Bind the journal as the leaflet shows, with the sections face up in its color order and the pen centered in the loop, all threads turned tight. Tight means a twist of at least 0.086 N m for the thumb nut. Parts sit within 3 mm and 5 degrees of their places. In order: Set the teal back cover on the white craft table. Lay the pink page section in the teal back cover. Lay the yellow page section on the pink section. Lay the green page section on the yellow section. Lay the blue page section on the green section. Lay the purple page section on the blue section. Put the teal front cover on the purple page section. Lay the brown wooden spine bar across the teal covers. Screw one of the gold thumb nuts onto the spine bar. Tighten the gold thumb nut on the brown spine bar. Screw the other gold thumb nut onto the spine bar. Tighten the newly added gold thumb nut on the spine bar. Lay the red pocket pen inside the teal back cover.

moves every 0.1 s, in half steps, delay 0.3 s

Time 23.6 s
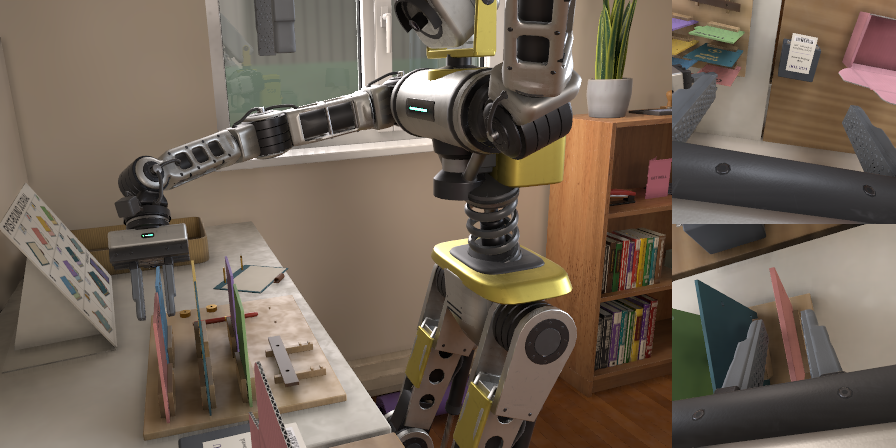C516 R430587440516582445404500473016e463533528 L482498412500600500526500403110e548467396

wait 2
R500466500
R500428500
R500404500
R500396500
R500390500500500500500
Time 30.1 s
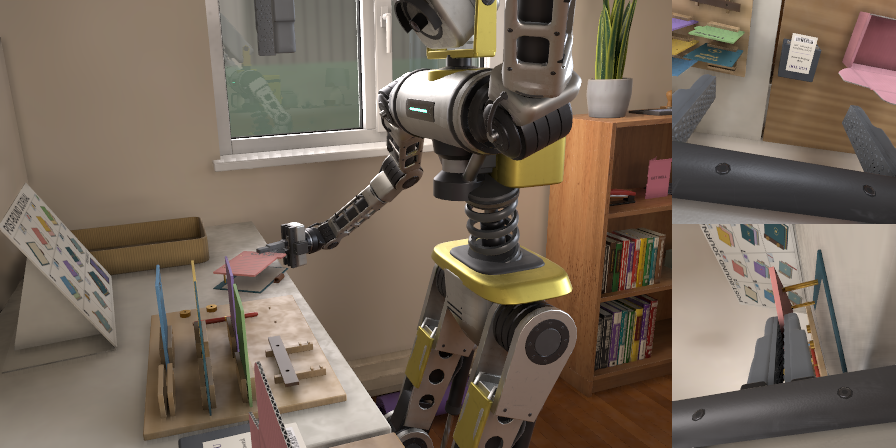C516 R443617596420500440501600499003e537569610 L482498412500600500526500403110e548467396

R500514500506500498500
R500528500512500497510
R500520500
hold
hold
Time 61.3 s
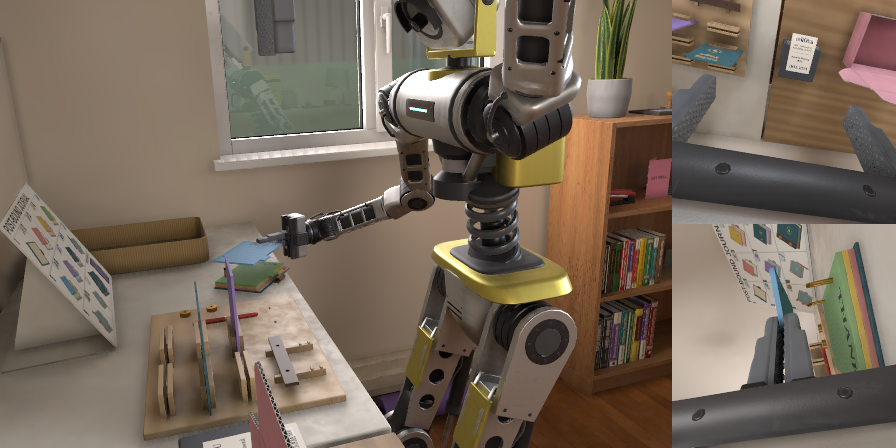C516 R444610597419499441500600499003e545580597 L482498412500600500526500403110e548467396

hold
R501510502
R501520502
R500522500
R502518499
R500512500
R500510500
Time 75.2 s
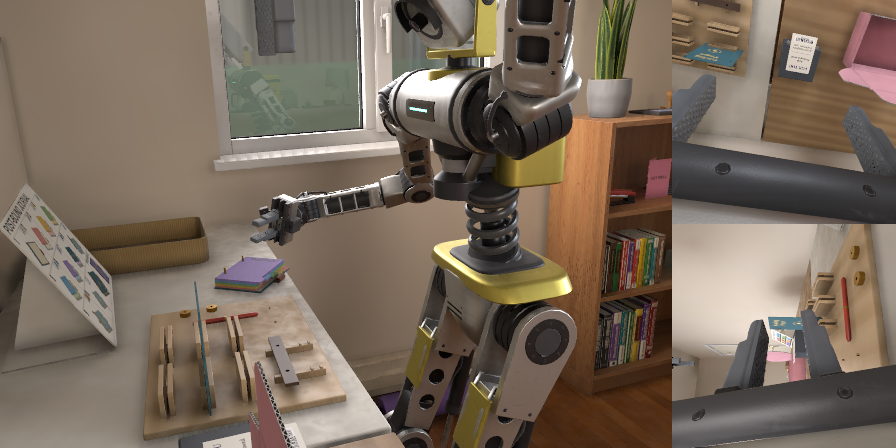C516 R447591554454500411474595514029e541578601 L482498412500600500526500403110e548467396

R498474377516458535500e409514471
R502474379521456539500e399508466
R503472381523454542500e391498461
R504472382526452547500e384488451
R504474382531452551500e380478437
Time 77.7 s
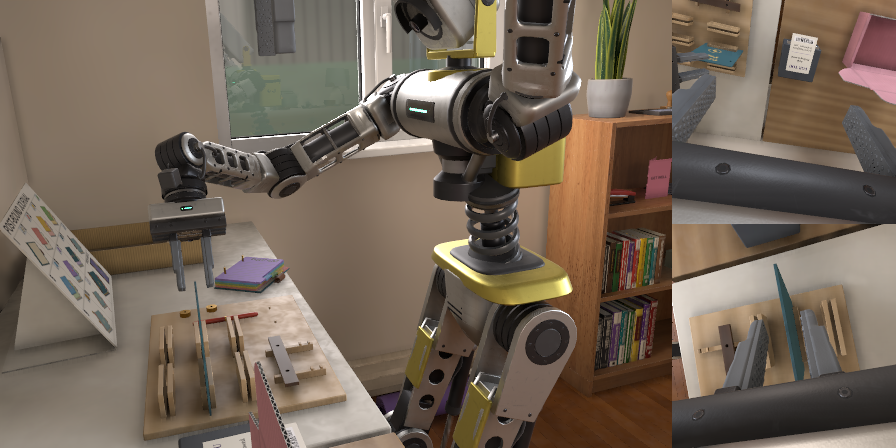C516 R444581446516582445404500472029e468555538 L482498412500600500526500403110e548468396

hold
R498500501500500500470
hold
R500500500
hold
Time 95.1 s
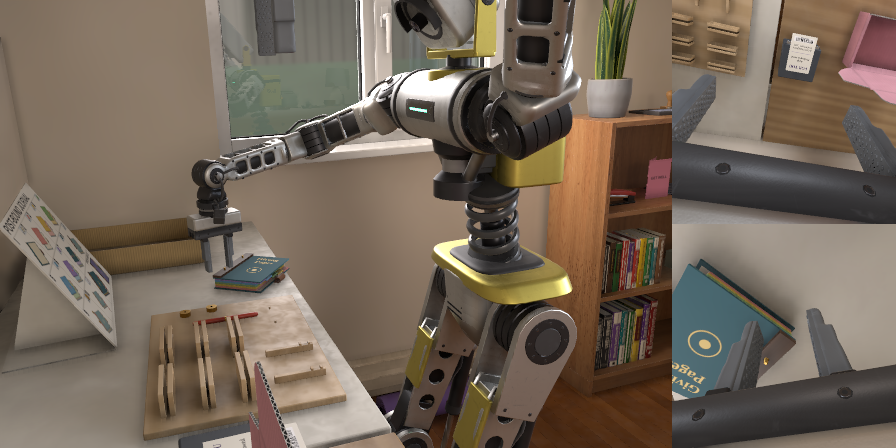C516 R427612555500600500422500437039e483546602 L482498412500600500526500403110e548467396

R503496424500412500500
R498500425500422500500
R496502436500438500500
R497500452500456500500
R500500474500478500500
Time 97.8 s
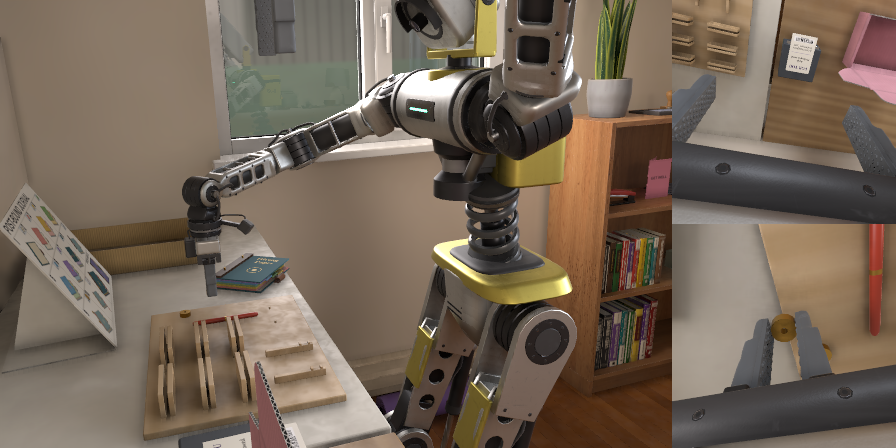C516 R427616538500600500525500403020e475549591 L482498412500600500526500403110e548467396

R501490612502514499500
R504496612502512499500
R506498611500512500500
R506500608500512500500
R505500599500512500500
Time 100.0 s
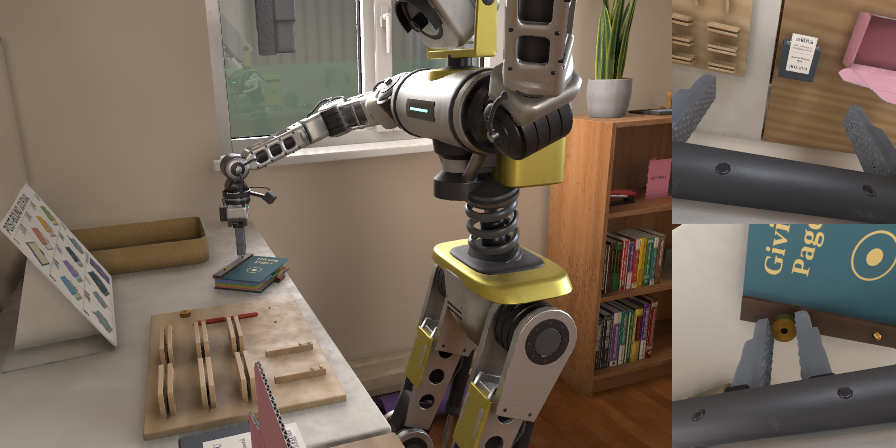C516 R434615594500600500511500401020e497535616 L482498412500600500526500403110e548467396

hold
R500502500
hold
hold
R500502500500548500500
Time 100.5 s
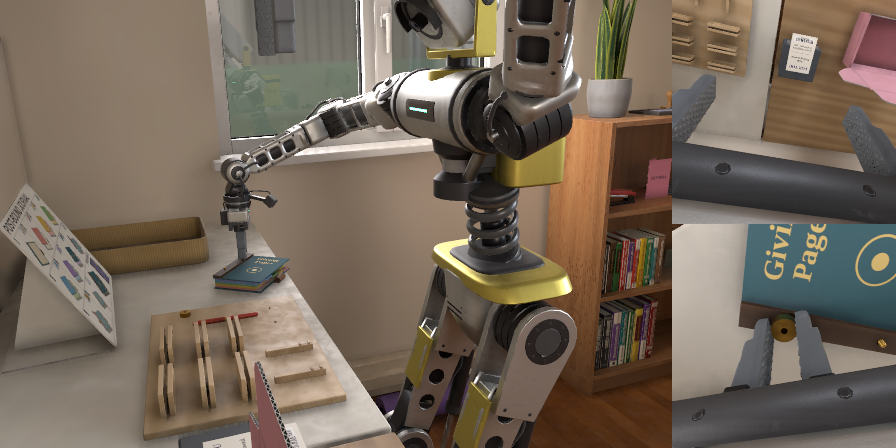C516 R434618594500600500510500401020e497536616 L482498412500600500526500403110e548467396

R500502500500598500500
R500502500500616500500
R500502500500616500500
R500502500500616500500
R500502500500616500500
R500502500500618500500
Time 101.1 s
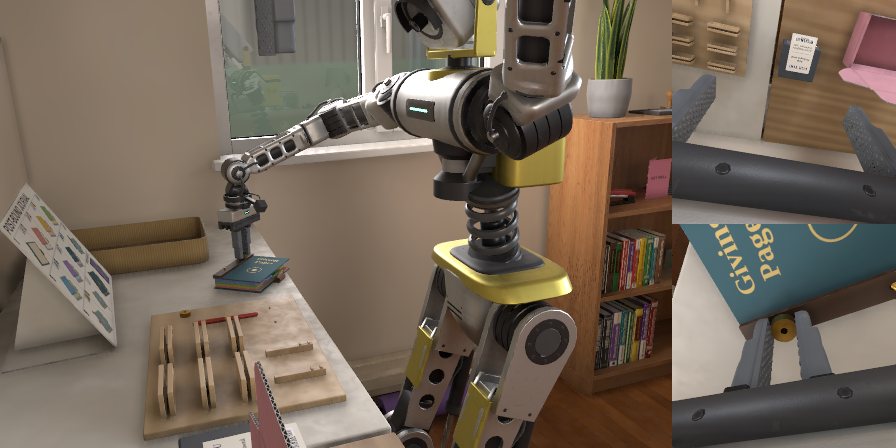C516 R434618594500600500435500424020e497536616 L482498412500600500526500403110e548467396

R500502500500618500500
R500502500500616500500
R500502500500616500500e497496499
R500502500500616500500
R500502500500618500500
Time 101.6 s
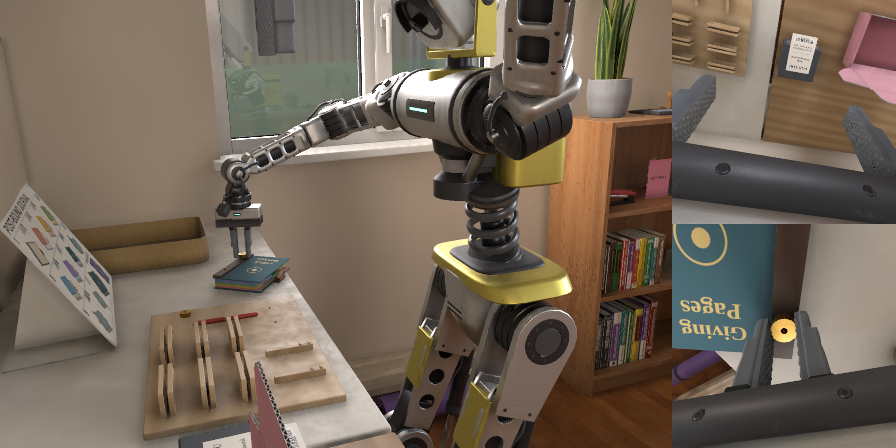C516 R434618594500600500403500524019e497537616 L482498412500600500526500403110e548467396

R500502500500618500500
R500502500500616500500
R500502500500616500500
R500502500500616500500
R500502500500618500500
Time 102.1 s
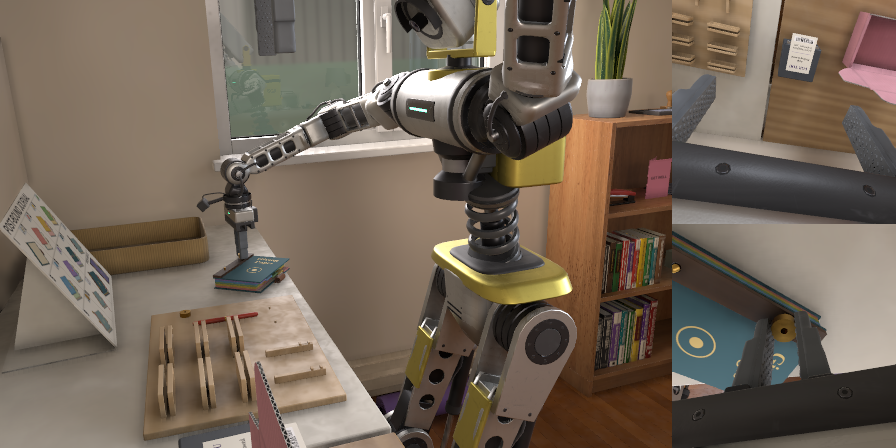C516 R434618594500600500479500598019e497537616 L482498412500600500526500403110e548467396

R500502500500618500500
R500502500500616500500
R500502500500616500500
R500502500500616500500
R500502500500618500500
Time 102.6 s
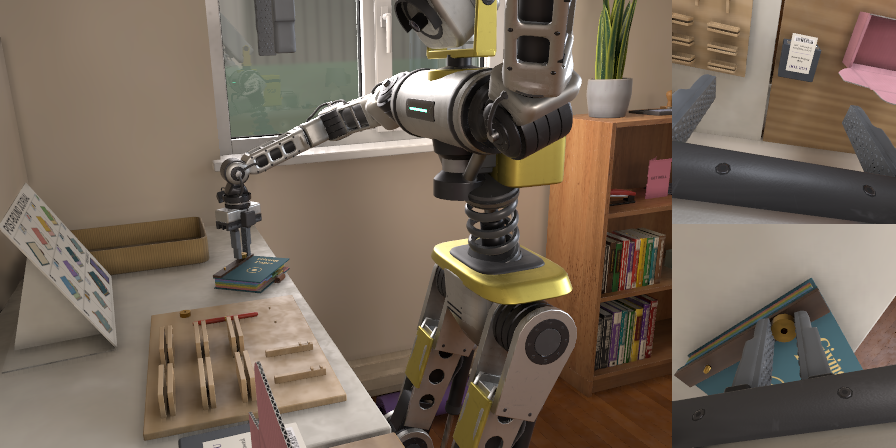C516 R434618594500600500578500562019e497537616 L482498412500600500526500403110e548467396

R500502500500618500500e498492501
R500502500500616500500
R500500500500616500500
R500500500500608500500
R500500500500568500500
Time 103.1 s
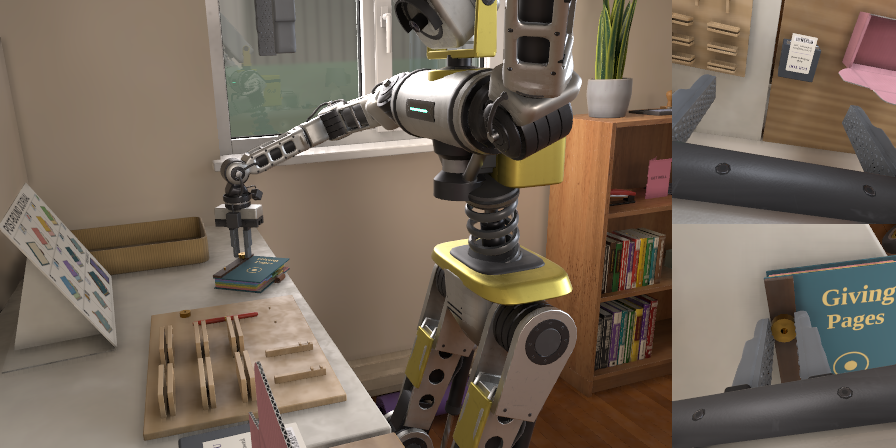C516 R434618594500600500590500457019e497537616 L482498412500600500526500403110e548468396

R500500500500524500500
hold
hold
R500500500500500500511
R500500500500492500500
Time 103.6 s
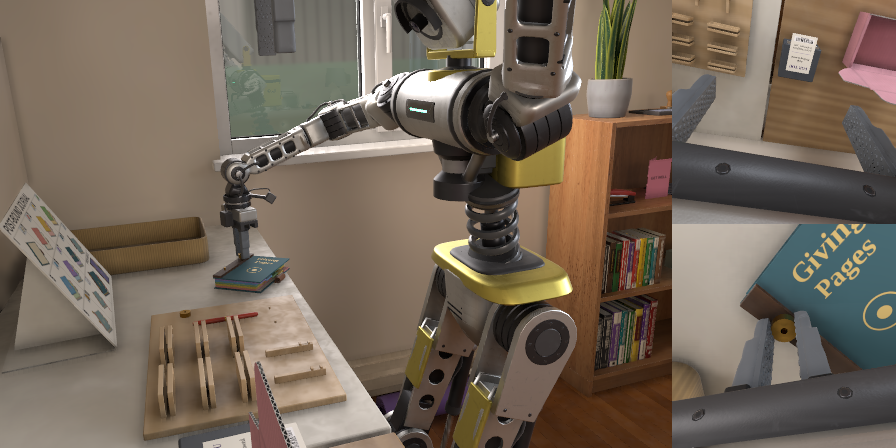C516 R434618594500600500557500418019e497537616 L482498412500600500526500403110e548468396

R500500500500450500500
R499500498500406500500
R499500498500388500500
R500498500500384500500
R500498500500382500500
R498500501500382500500
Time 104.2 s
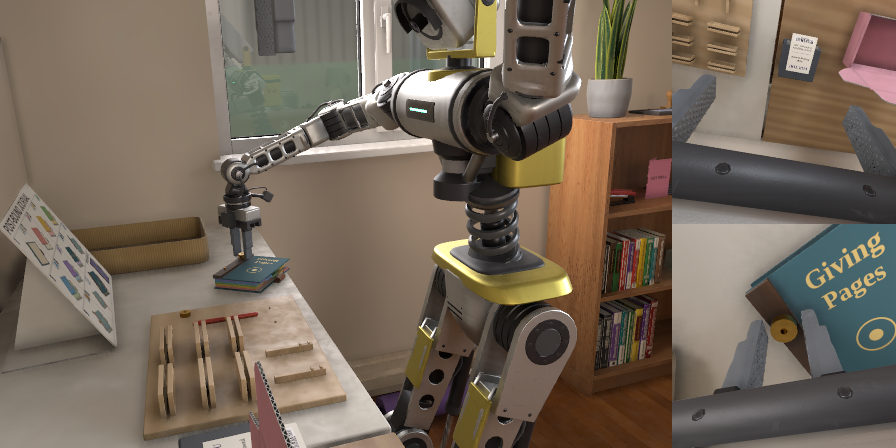C516 R434618594500600500588500453030e497537616 L482498412500600500526500403110e548467396

R500500500500384500500
R500500500500384500500
R500500500498384501500
R500500500498384501500
R501500502500382500500
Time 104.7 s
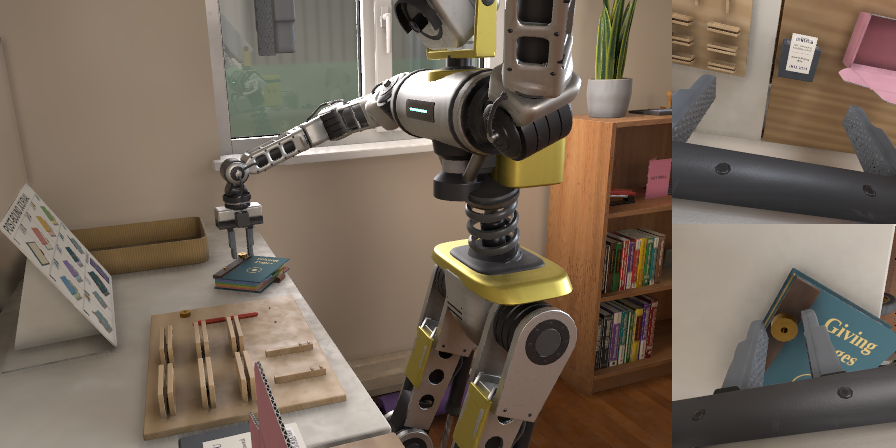C516 R434618594501600500587499549030e497537616 L482498412500600500526500403110e548467396

R500500500500382500500
R500500500500384500500
R500500500500384500500
R500500500500384500500
R500500500500384500500
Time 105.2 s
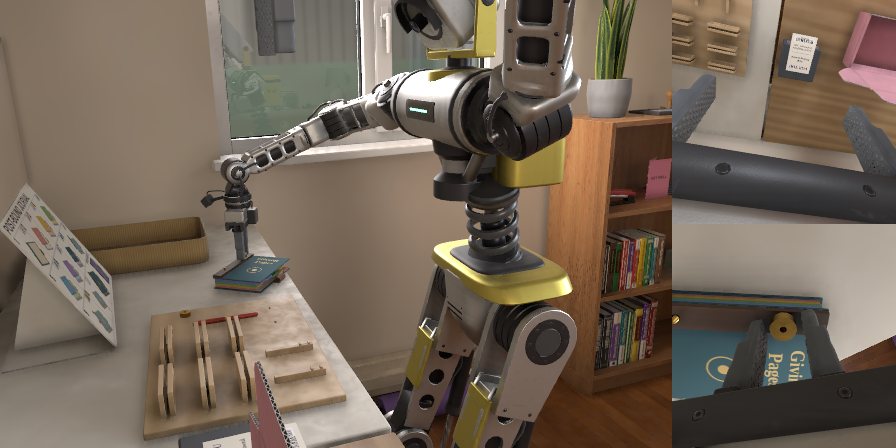C516 R434618594500600500483500599030e497537616 L482498412500600500526500403110e548467396

R500500500500382500500
R500500500498382501500e498490501
R500500500498384501500
R498500501500384500500
R500502500502384499500
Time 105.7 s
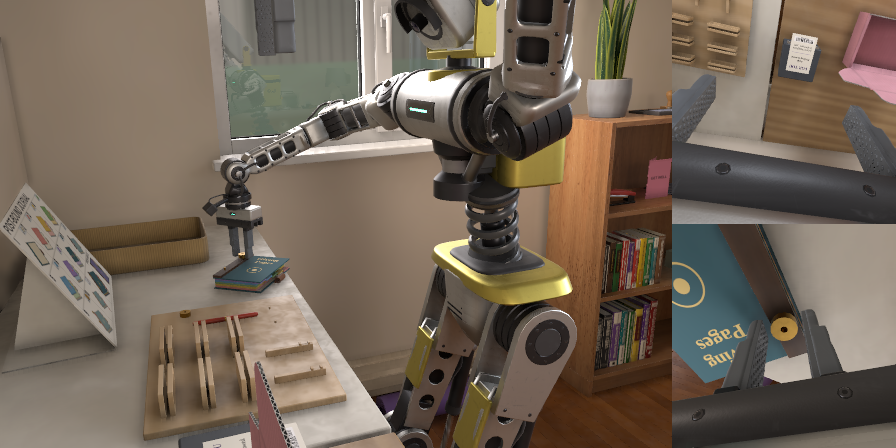C516 R434618594500600500408500539030e497537616 L482498412500600500526500403110e548467396

R500500500500384500500
R500500500500382500500
R500500500500382500500
R500500500500384500500
R500500500500392500500
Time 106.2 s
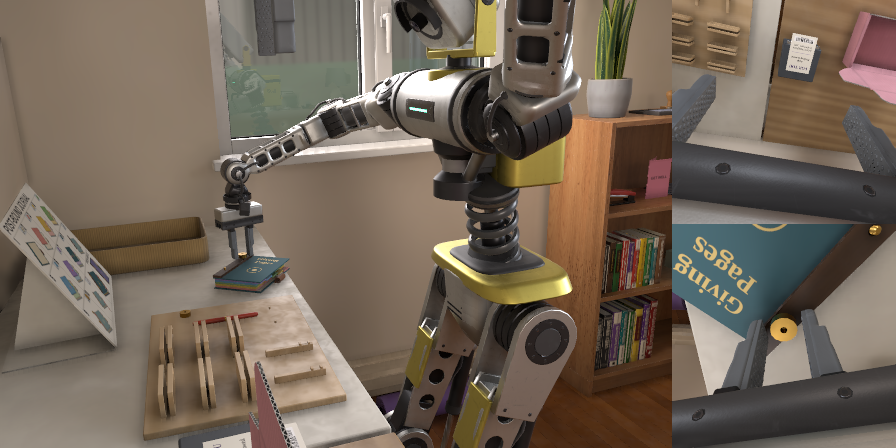C516 R434618594500600500432500427030e497536616 L482498412500600500526500403110e548467396

R500500500500432500500
R500500500500476500469
hold
hold
hold
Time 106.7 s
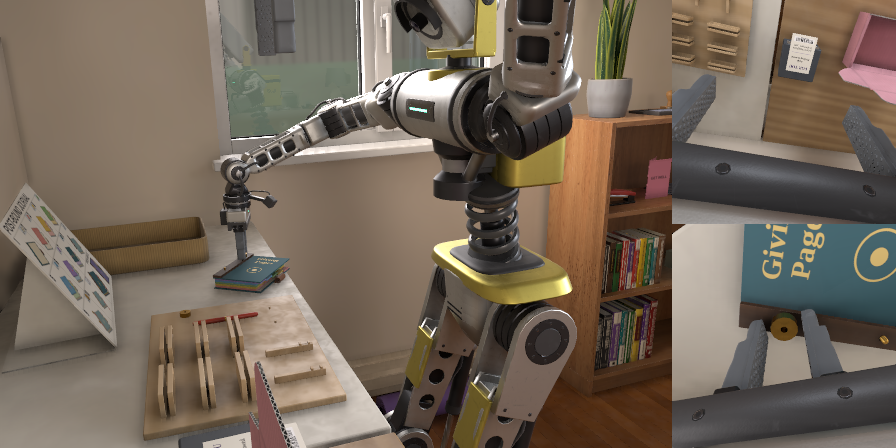C516 R434618594500600500511500401026e497536616 L482498412500600500526500403110e548467396

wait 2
R500500500500550500500
R500502500500600500500
R500502500500616500500
R500500500500616500500
R500502500500616500500
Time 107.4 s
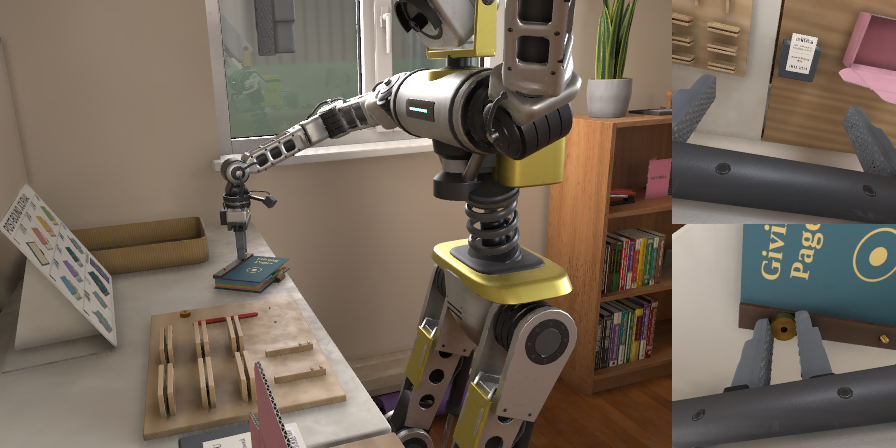C516 R434618594500600500485500401021e497536616 L482498412500600500526500403110e548467396

R500502500500616500500
R500500500500616500500
R500500500500616500500
R500502500500618500500e497496499
R500502500500618500500
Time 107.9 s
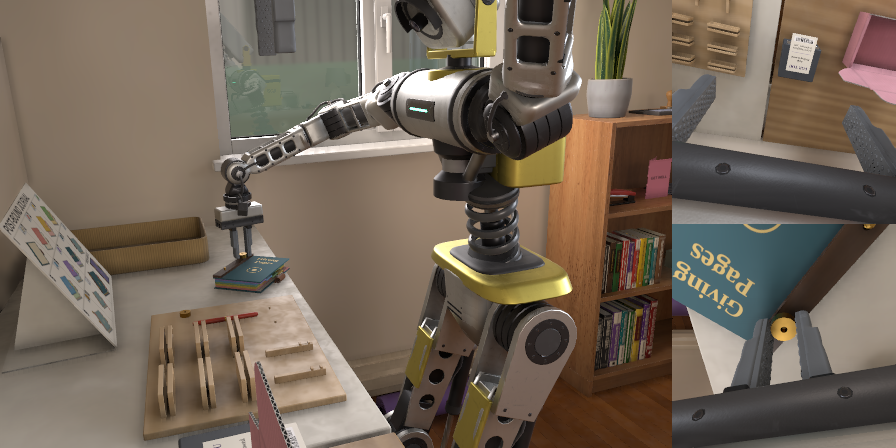C516 R434618594500600500405500469021e497537616 L482498412500600500526500403110e548467396

R500500500500616500500
R500500500500616500500
R500500500500618500500
R500502500500618500500
R500500500500616500500
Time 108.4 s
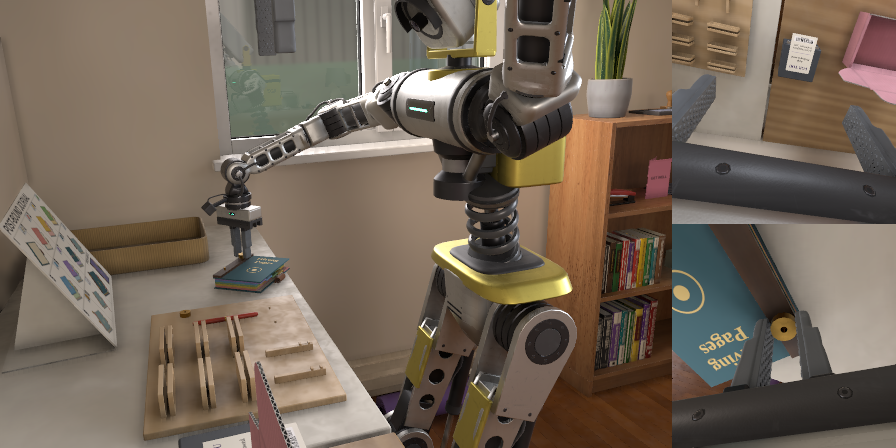C516 R434618594500600500423500563021e497536616 L482498412500600500526500403110e548467396

R500500500500616500500
R500500500500616500500
R500500500500618500500
R500502500500618500500
R500502500500616500500
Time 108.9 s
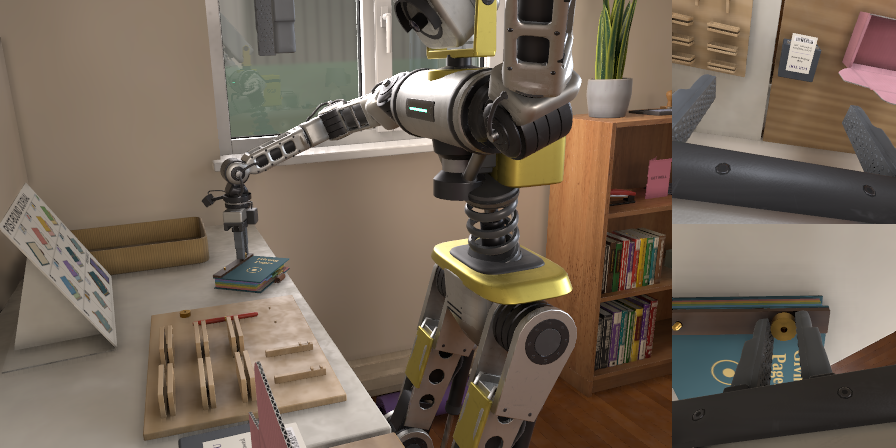C516 R434618594500600500533500594021e497537616 L482498412500600500526500403110e548467396

R500500500500616500500
R500500500500616500500e498494501
R500502500500616500500
R500502500500618500500
R500500500500618500500
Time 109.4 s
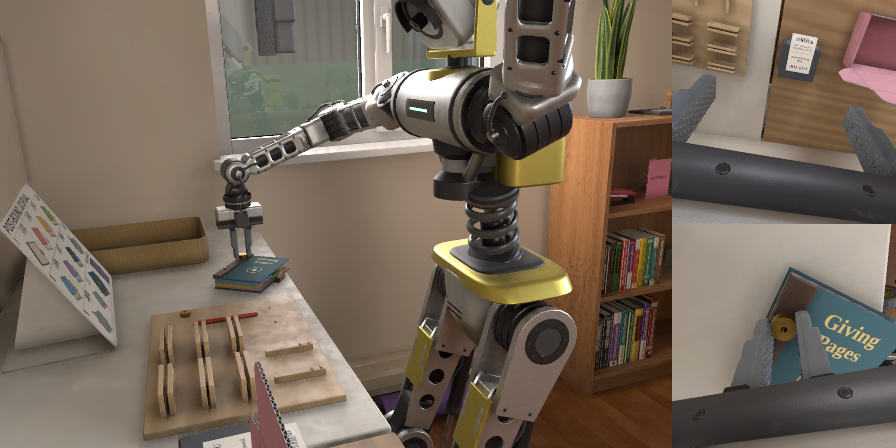C516 R434618594500600500599500512021e497537616 L482498412500600500526500403110e548467396

R500500500500608500500
R500500500500568500500
hold
hold
R500500500500500500500
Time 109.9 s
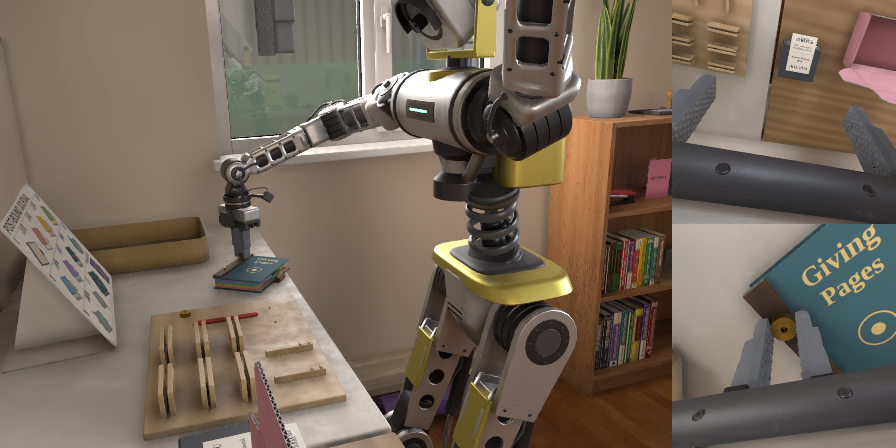C516 R434618594500600500560500420021e498537616 L482498412500600500526500403110e548468396

R500500500500500500510
hold
hold
hold
R500500500500492500500
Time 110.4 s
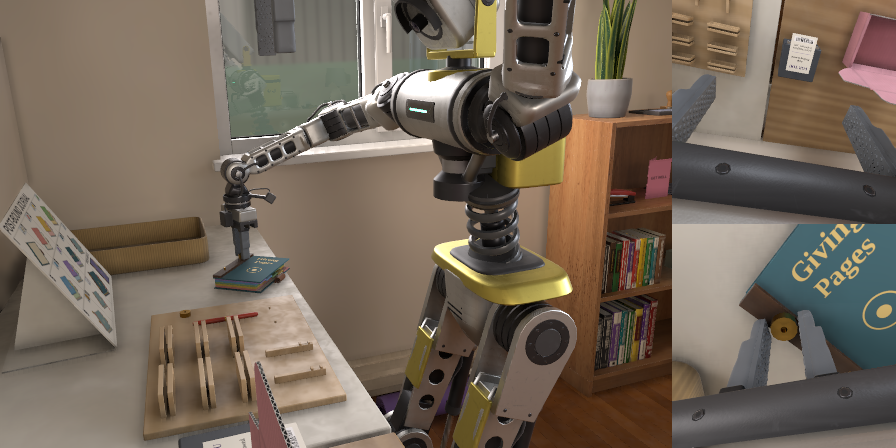C516 R434618594500600500557500418031e498537616 L482498412500600500526500403110e548468396

R500500500500450500500
R500500500500406500500
R500500500500388500500
R500500500500384500500
R500500500500384500500
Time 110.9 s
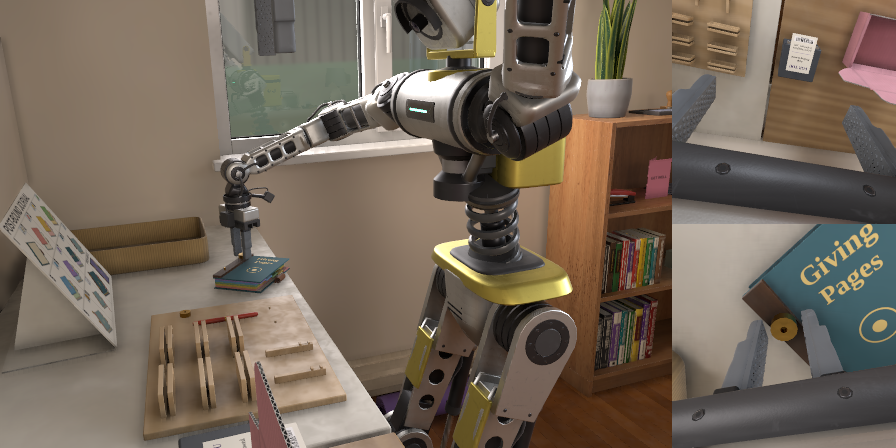C516 R434618594500600500583500444031e498537616 L482498412500600500526500403110e548468396

R500500500500384500500
R500500500500382500500
R500502500500382500500
R500502500500384500500
R500500500500384500500
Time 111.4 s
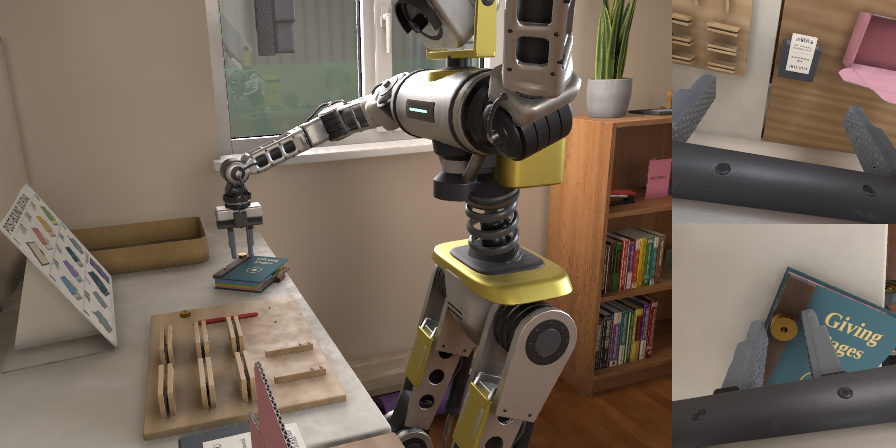C516 R434618594500600500592500539031e497537616 L482498412500600500526500403110e548468396

R500498500498384501500
R500500500498384501500
R501500502500382500500e501492502
R500500500500382500500
R497500499500384500500
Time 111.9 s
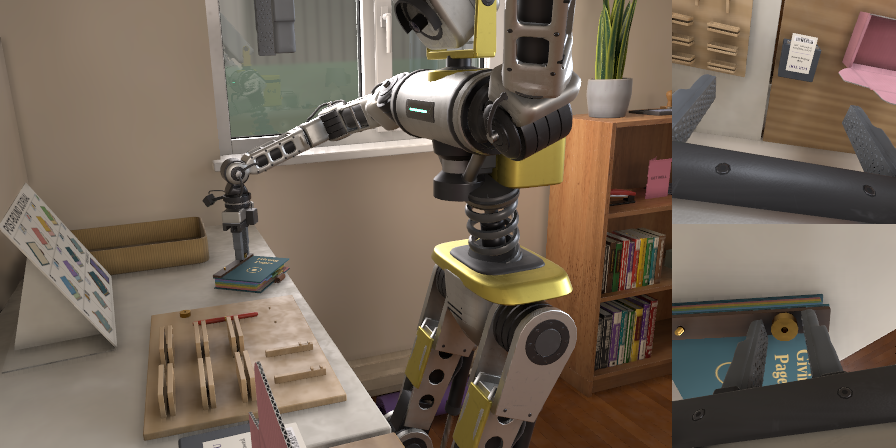C516 R434618594500600500495500600031e498537616 L482498412500600500526500403110e548468396

R500502500500384500500
R500500500500384500500
R500498500500384500500
R500500500500382500500
R500500500500382500500
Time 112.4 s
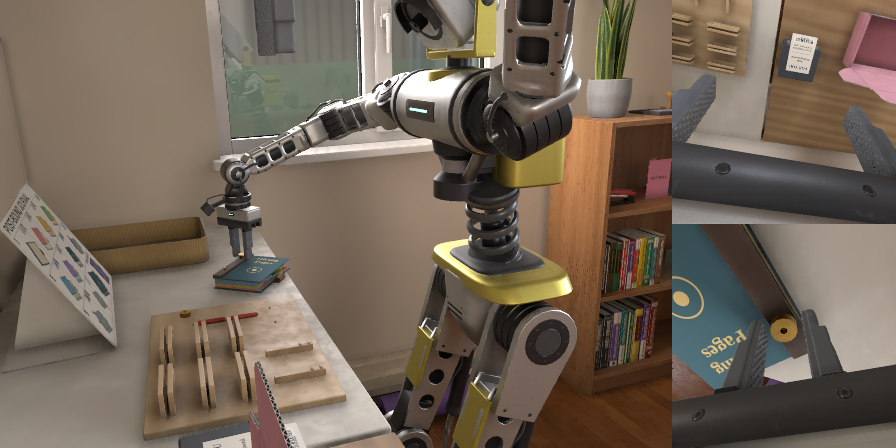C516 R434618594500600500408500539031e497537616 L482498412500600500526500403110e548467396

R500500500500384500500
R500500500500384500500
R500500500500384500500
R500500500500384500500
R500500500500382500500
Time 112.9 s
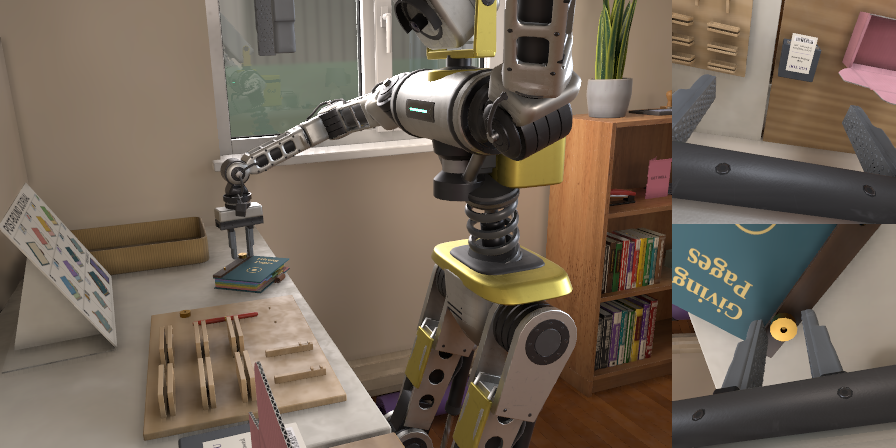C516 R434618594500600500417500444031e497536616 L482498412500600500526500403110e548467396

R500500500500390500500
R500500500500432500500
R500500500500478500469
hold
hold
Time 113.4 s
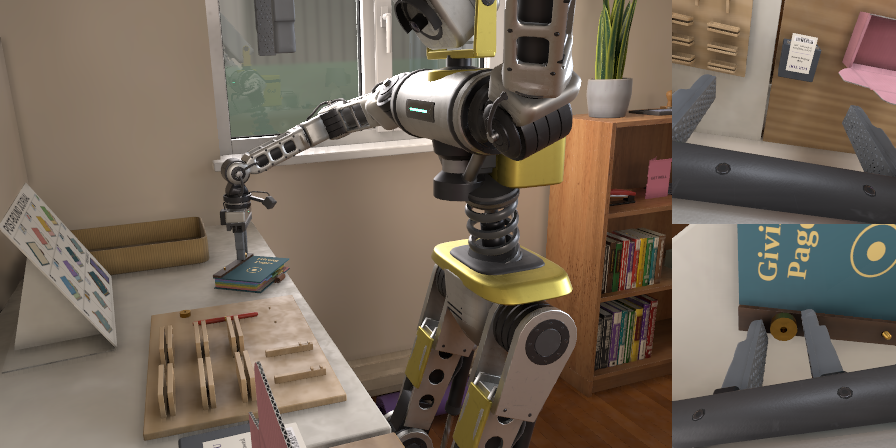C516 R434618594500600500510500400031e497536616 L482498412500600500526500403110e548467396

hold
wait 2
R500500500500548500500e497494499
R500500500499598498500
R500500500499616498500
R500500500500616500500
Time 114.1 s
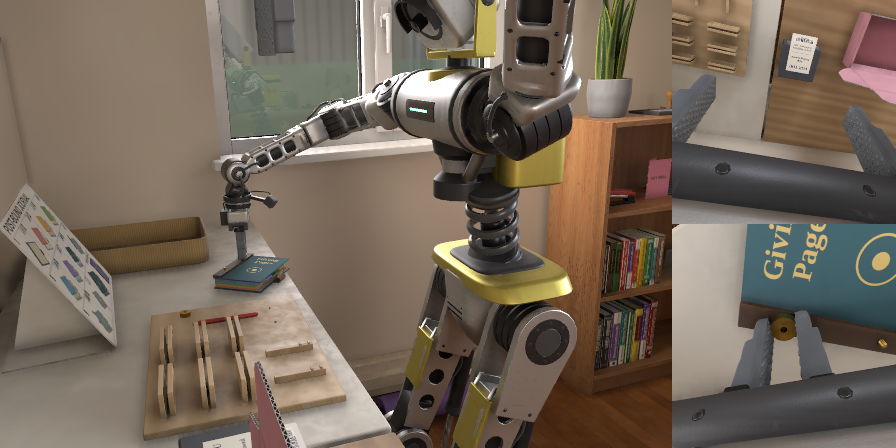C516 R434618594500600500496500400020e497536616 L482498412500600500526500403110e548467396

R500500500500616500500
R500500500500616500500
R500500500500618500500
R500500500500618500500
R500500500500616500500
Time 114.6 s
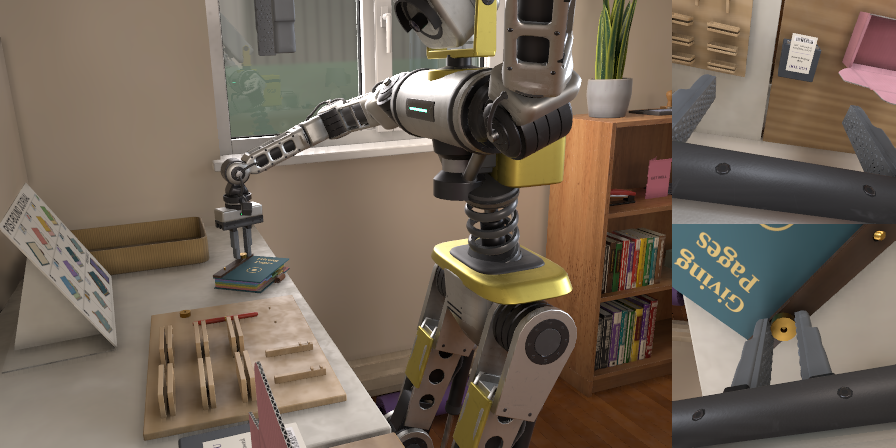C516 R434618594500600500409500459020e497536616 L482498412500600500526500403110e548467396

R500500500500616500500
R500500500500616500500
R500500500500616500500
R500500500500618500500
R500500500500618500500e497496499
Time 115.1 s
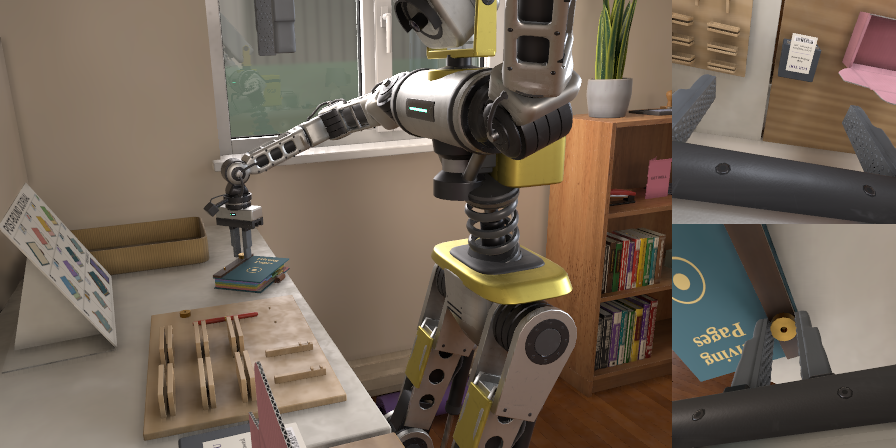C516 R434618594500600500416500555020e497537616 L482498412500600500526500403110e548467396

R500500500500616500500
R500500500500616500500
R500500500500618500500
R500500500500618500500
R500500500500616500500
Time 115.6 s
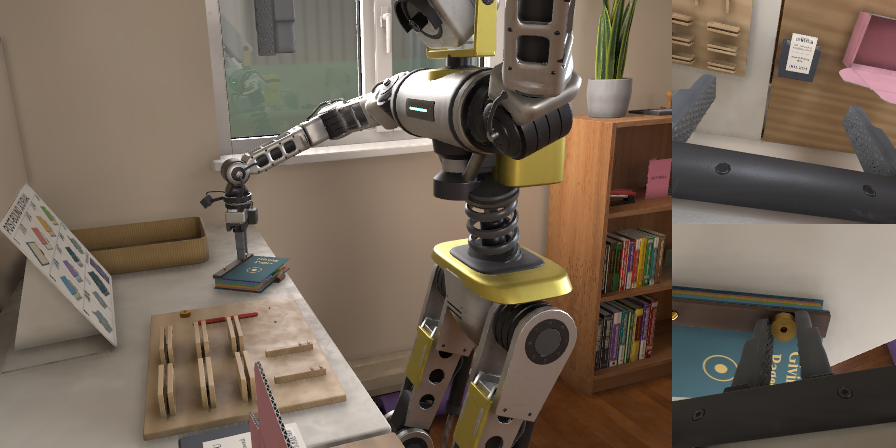C516 R434618594500600500523500597020e497537616 L482498412500600500526500403110e548467396

R500500500500616500500
R500500500500618500500
R500500500500618500500
R500500500500616500500
R500500500500616500500
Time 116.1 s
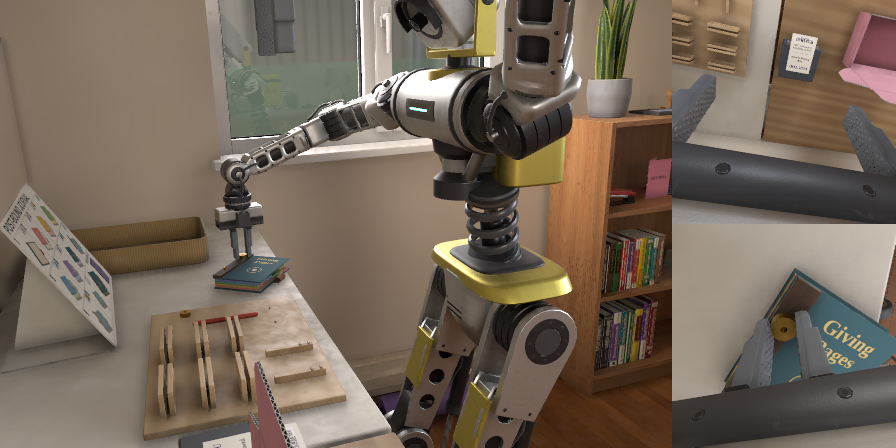C516 R434618594500600500594500533020e497537616 L482498412500600500526500403110e548467396

R500500500500616500500
R500500500500608500500e498494501
R500500500500568500500
R500500500500524500500
hold
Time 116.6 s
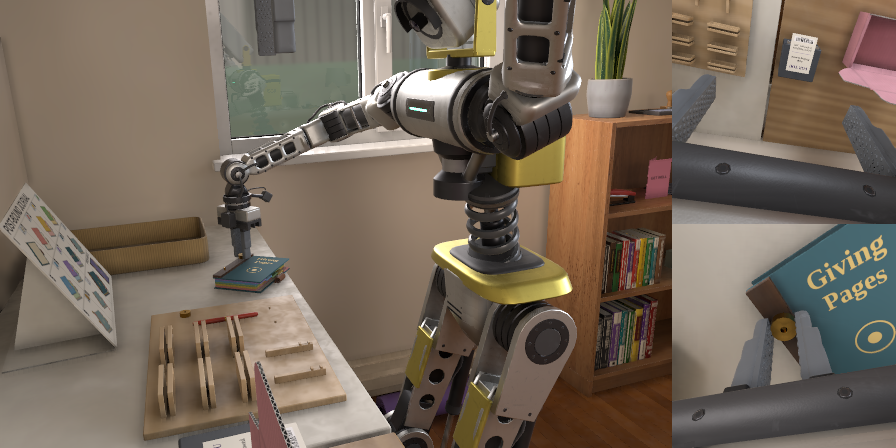C516 R434618594500600500565500424020e497537616 L482498412500600500526500403110e548467396

hold
R500500500500500500510
hold
hold
hold
R500500500500492500500
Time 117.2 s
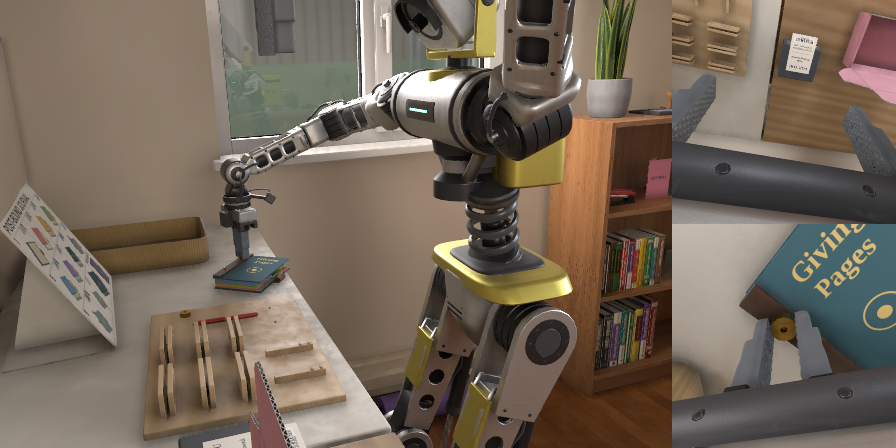C516 R434618594500600500557500418025e497537616 L482498412500600500526500403110e548468396

R500500500500450500500
R500500500500406500500
R500500500500388500500
R500500500500384500500
R500500500500382500500
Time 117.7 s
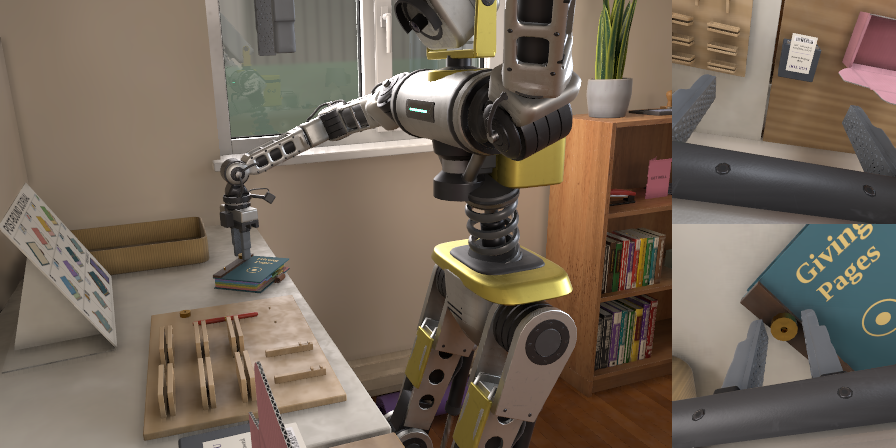C516 R434618594500600500576500435030e497537616 L482498412500600500526500403110e548468396

R500500500500382500500
R500500500500384500500
R500500500500384500500
R500500500500384500500
R500500500500384500500
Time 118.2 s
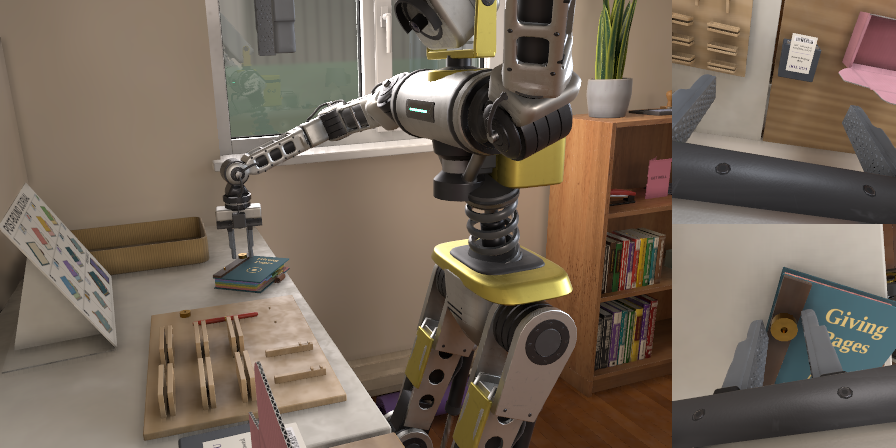C516 R434618594500600500592500539030e497537616 L482498412500600500526500403110e548468396

R500500500500382500500
R500500500500382500500
R500500500500384500500
R500500500498384501500
R500500500500384500500
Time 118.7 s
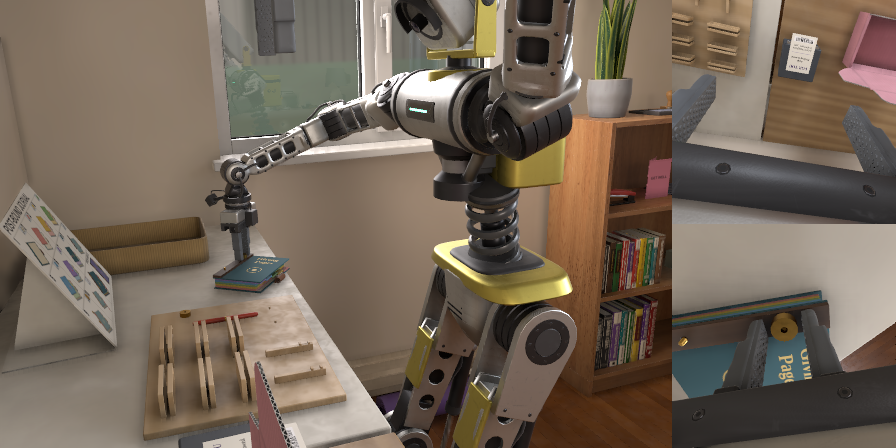C516 R434618594500600501516499599030e497537616 L482498412500600500526500403110e548468396

R500500500500384500500
R500500500500382500500e494492499
R500500500500382500500
R500500500500384500500
R500502500500384500500
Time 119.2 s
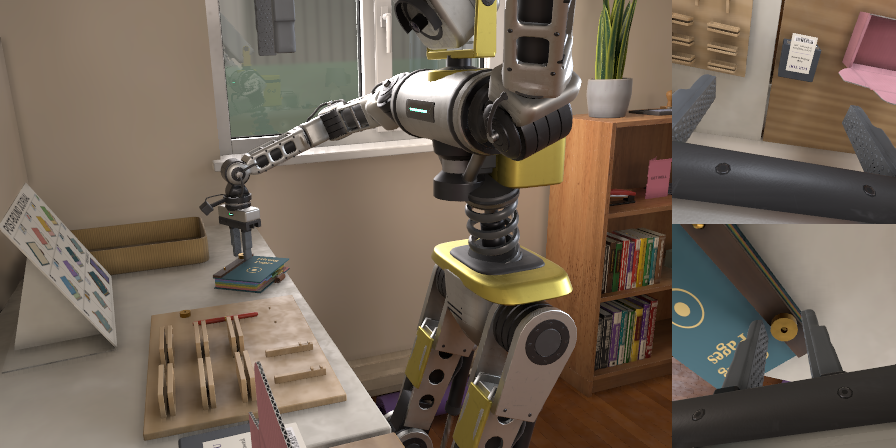C516 R434618594500600500419500559030e497537616 L482498412500600500526500403110e548468396

R500500500500384500500
R500500500500384500500
R500500500500382500500
R500500500500382500500
R500500500500384500500
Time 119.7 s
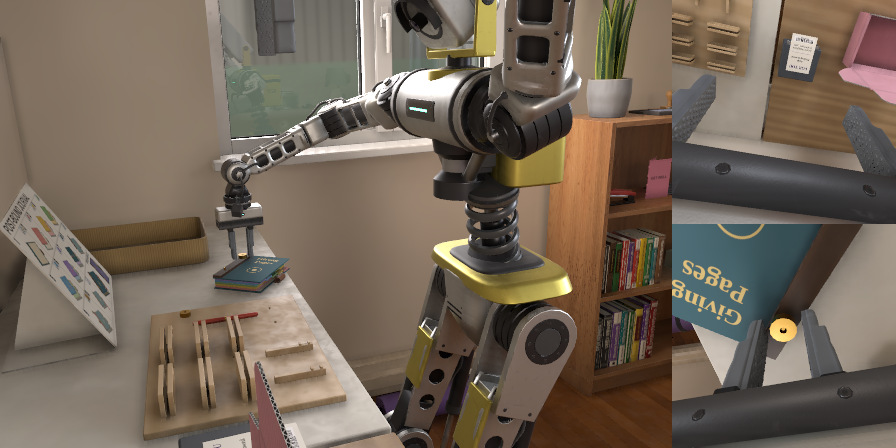C516 R434618594499600500412500453030e497536616 L482498412500600500526500403110e548467396

R500500500502392499500
R500500500502432499500
R500500500500476500469
hold
hold
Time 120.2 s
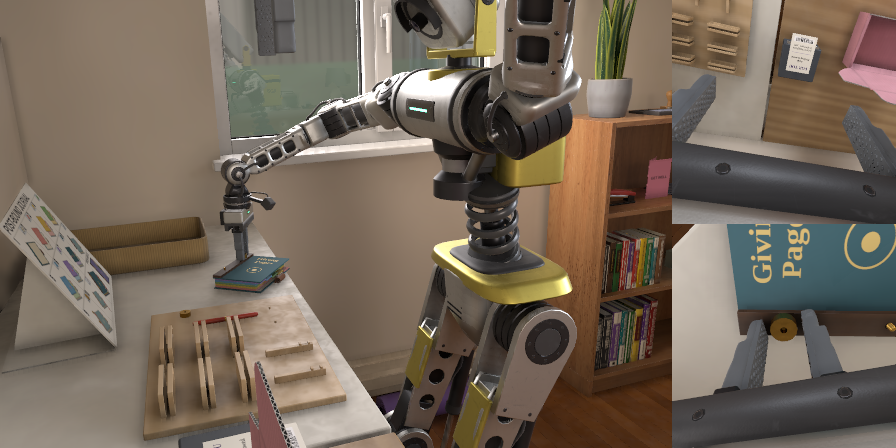C516 R434618594500600500507500400030e497536616 L482498412500600500526500403110e548467396

hold
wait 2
R500500500500550500500
R500500500500600500500
R500500500500616500500
R500500500500616500500
